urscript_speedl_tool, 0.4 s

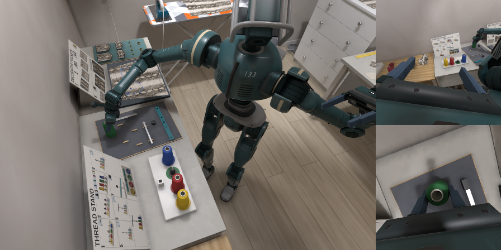R -421 990 766, -34 94 -9, -25 0 97, 48. L 472 530 464, -91 33 -26, -13 38 92, 110. Base. Camera 1080, 1 79 62, 100 -1 0

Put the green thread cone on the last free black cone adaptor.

speedl(in_tool([0.011, -0.067, -0.107, 0.05, 0.00, -0.14]), a=5) # right
rq_move(167) # right
speedl(in_tool([0.000, 0.000, 0.000, 0.00, 0.00, 0.00]), a=5) # left
rq_move(0) # left
set_base([0.000, 0.000, 0.000])
